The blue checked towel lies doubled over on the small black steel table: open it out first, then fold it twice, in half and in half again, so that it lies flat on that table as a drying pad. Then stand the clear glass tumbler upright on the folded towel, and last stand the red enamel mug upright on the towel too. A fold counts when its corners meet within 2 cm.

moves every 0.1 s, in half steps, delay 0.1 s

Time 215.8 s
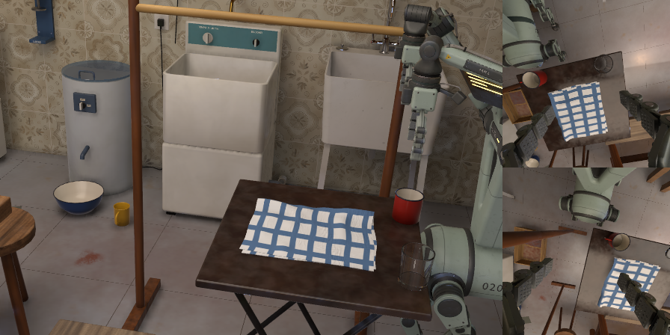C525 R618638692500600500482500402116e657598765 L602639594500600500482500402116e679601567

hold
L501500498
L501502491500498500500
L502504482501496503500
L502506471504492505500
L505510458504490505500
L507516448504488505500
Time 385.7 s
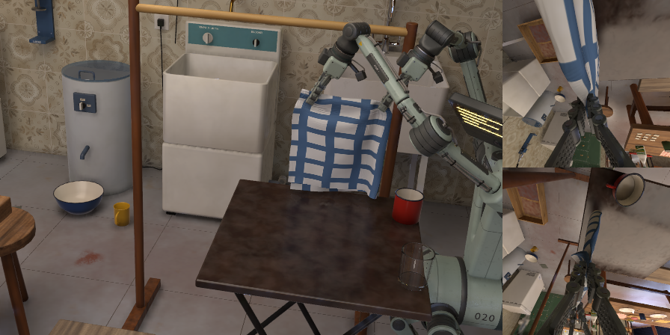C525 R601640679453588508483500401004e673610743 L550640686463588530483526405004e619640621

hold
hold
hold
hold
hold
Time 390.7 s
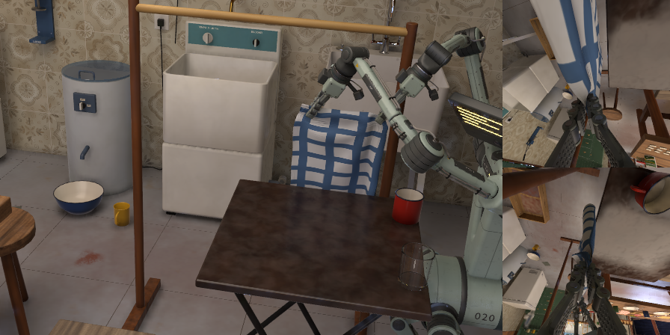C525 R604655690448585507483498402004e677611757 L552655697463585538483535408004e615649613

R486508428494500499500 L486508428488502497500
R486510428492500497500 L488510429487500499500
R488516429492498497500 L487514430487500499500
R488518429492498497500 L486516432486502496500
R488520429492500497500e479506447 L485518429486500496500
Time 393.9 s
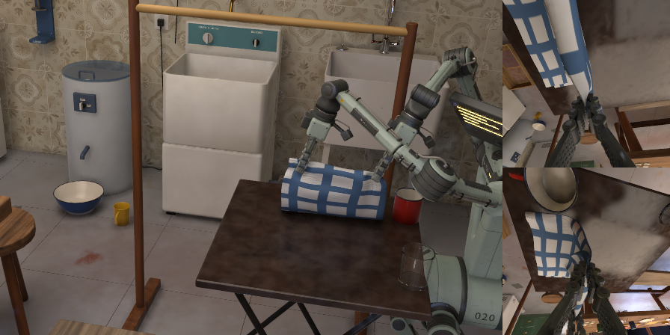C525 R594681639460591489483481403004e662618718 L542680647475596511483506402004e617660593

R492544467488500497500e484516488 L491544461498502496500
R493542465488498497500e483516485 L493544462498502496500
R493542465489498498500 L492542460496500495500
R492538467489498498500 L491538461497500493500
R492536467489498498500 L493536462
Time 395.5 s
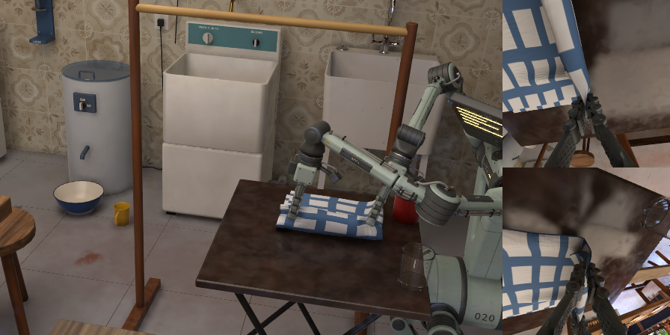C525 R590701620464588469484461409004e652628712 L537701625484598507482504402004e619669584

R499504497496502502500 L498506477491500504500
R498502499 L498506477491500504500
R499502497497500501500 L497506479492500502500
R498502496496500502500 L496506481492500502500
R498502499 L497504486
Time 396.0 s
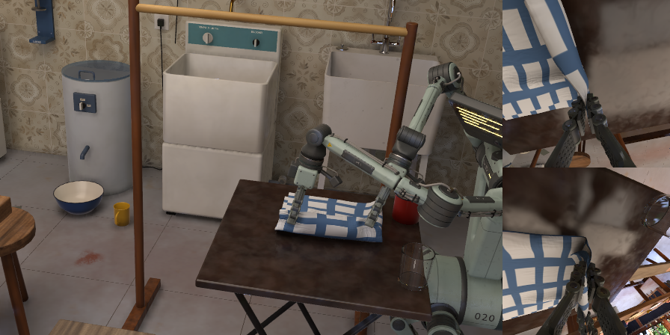C525 R589702619462586467484458410004e652628712 L536703619481598500482496402004e620670582

hold
hold
hold
R499508494493500500500 L499512497497500498500
R496516488486500500500 L499526494495500497500
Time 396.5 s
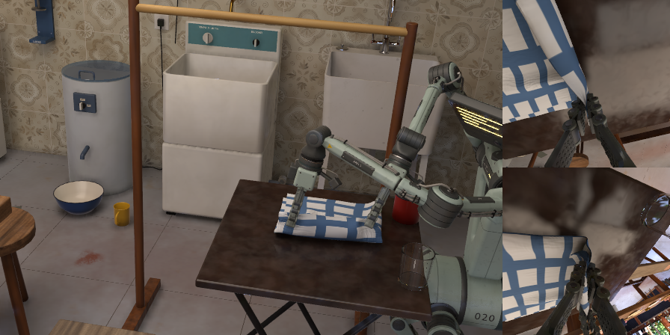C525 R589703619461586466484457411004e652628713 L536703618481598498482495402004e620670582

R493518489486498500500 L497530493495500497500
R495516490488498500500 L498526492494500499500
R497514489490500501500 L498522492
R497512489492500502500 L498520487496500500500
R497508489494500501500 L497514482
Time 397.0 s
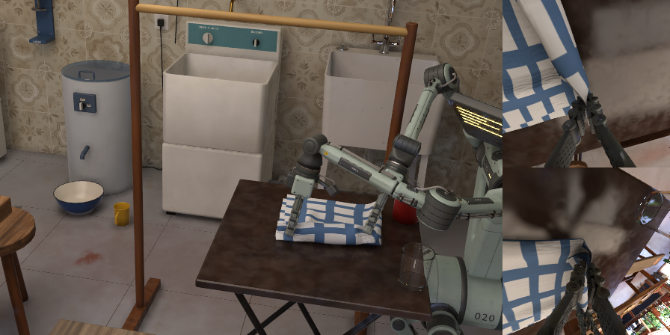C525 R588707616461581456485447416004e650630714 L536710616482598494482490402004e619672582

R496506491496500500500 L496506483
R497504489497500501500e501502491 L496502481
R497504489497500501500e502500489 L496502481497500501500
R497502489497500501500e500502493 L497502479
R495502492496500500500e498504496 L497502482497500501500
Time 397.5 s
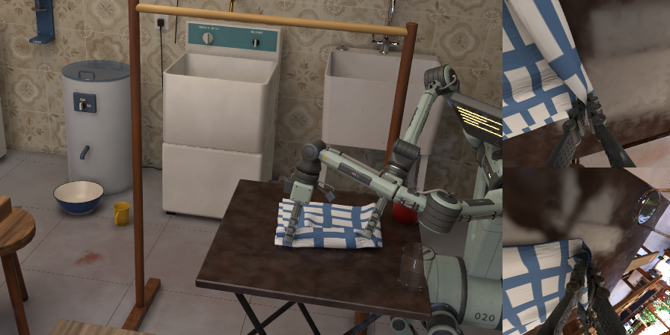C525 R587708613460579453486444418004e649630712 L535712611482598492482488402004e620673580

R497502493e499502497 L496502488
Re501502498 L498502496
hold
hold
hold
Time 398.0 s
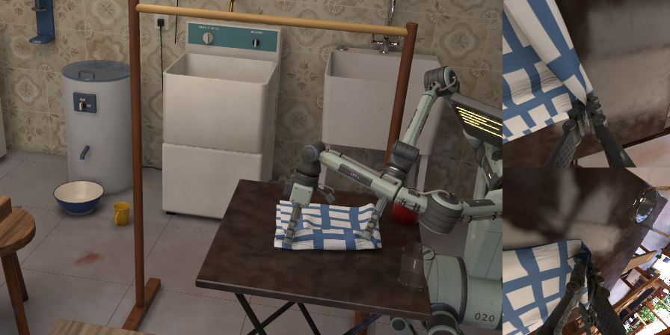C525 R587708612461578452486443419004e649631712 L534712609482598491482488402004e620673580

hold
R505484508507500500500 L503480511504500500500
R507466516517500499500 L504458524511500502500e502480504
R509448524522502499500 L509436539515500502500e502472508
R512438531523502500500 L510426549517500503500
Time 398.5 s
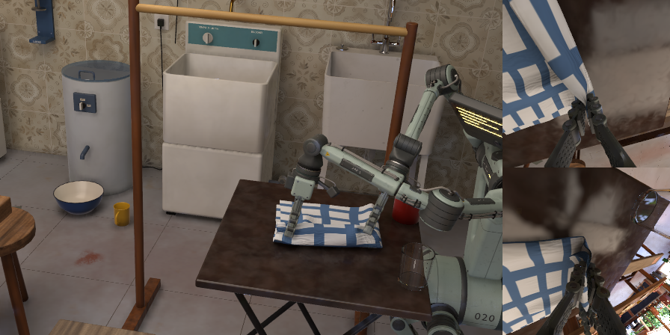C525 R588702615461583460485452414004e652628711 L535704614481598498483494402004e620669581

R512432538523502500500 L512422557518500504500
R511430542522502502500 L513424562517500506500
R511430547521504504500 L514428565516500508500
R513430548520504505500 L514426565515500507500
R513430548518502504500 L513426562515500507500e499468521
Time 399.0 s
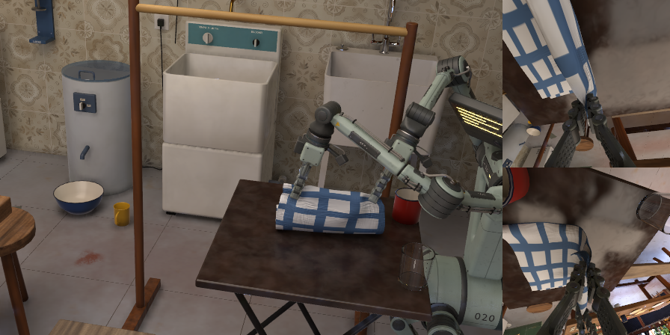C525 R592683627457588479484470406004e660621713 L539683630475596513482509402004e620663585

R510428549517502503500e513482520 L511426561515498507500e501466522
R510424549514502504500e514484523 L512424560513498506500e498466527
R509424550513502506500 L512422560510500506500
R509422550511502505500 L513422558510500506500
R510422551511502505500 L512422557512498507500
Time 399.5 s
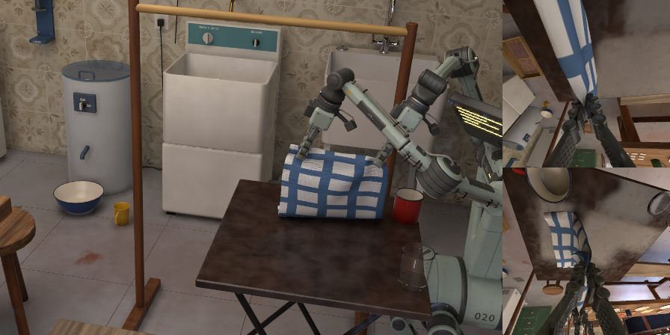C525 R594661641453588491483482403004e665616719 L543661647470592523483519403004e619653594

R509424553511502505500e513488525 L511424558512498507500
R512426557512502507500e512488526 L513428562509498508500
R510438563511500505500e521484530 L514438568510498506500
R513450567511500505500e527482536 L515450571510498506500
R514466572511502505500e520486548 L513466574508498505500
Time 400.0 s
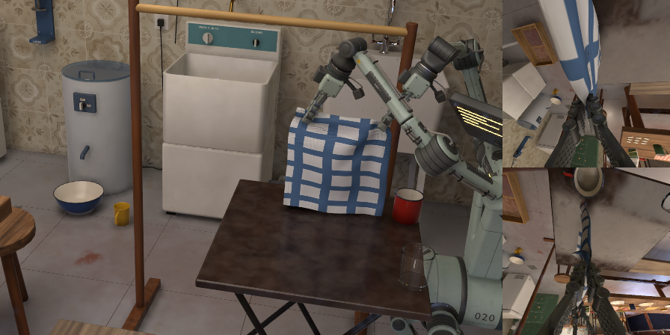C525 R598643658449586501483491402004e671611728 L546643665463588532483527405004e619644605

R515476578510502504500e509494562 L514476579510498504500
R513482581510500504500 L515482582511498505500
R513486581510500504500 L516486581511498505500
R514490572508500503500e506502563 L516492573510500504500e499492525
R513496567506502501500e498508560 L513498567508500503500e499494521
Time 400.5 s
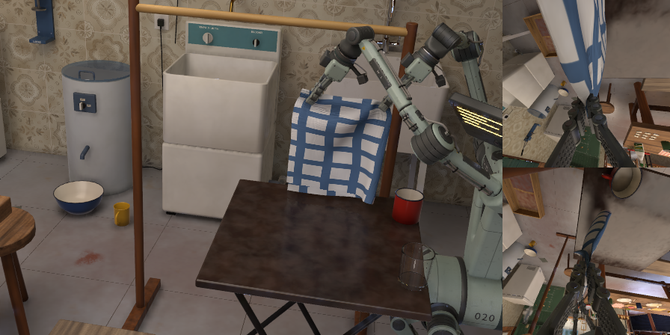C525 R602638679445583508483498401004e674610746 L551638687460583538483535408004e619642615

R510502560503502502500e506508555 L510504560508498503500e497500520
R509506557e515506552 L510508556508498503500e495506516
R510510556502500501500 L508510555509500501500e493506515
R511514554 L509514553509500501500
R509522550 L510524549507500500500
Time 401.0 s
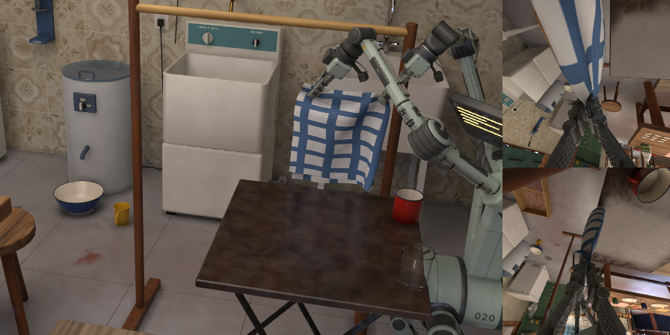C525 R605640695444582510483500401004e678612762 L553640703458579544484541410004e617643619

R506534544e495522549 L509534543507500500500
R504548528500500496500e479528541 L504548528505502496500
R503560514500500493500 L500560512504504493500
R501564503500500493500 L498566503503504492500
R499566502500500493500 L498566499503504492500
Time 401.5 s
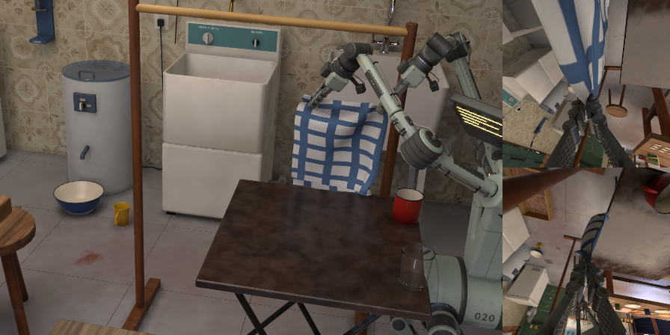C525 R606654702447584509483500401004e674618772 L554654710462579548484545412004e613650617

R498566499498500492500 L499566497501504491500e489532476
R498566496498500492500 L497566493501504491500
R499564494500500493500 L498564492503504492500
R500564493500500493500e482510498 L496566491503504492500
R499564490498500492500e482510496 L497566489501504494500
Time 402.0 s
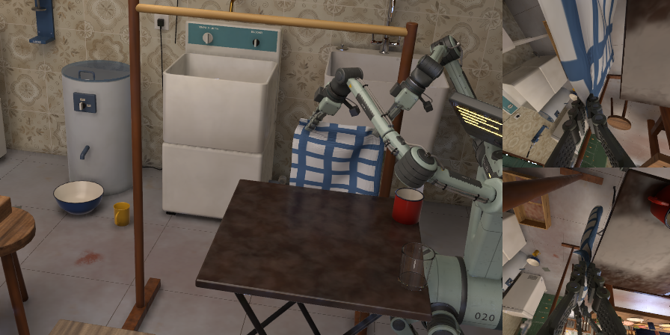C525 R605672701453588509483500401004e669622774 L554673708470581550484548414004e610661611

R497562489498500492500e477512495 L497562489501504494500
R496556491499500494500 L497556489501502494500
R498544492499500497500 L498544492500502496500
R500524496499500497500 L500524496501502498500
hold
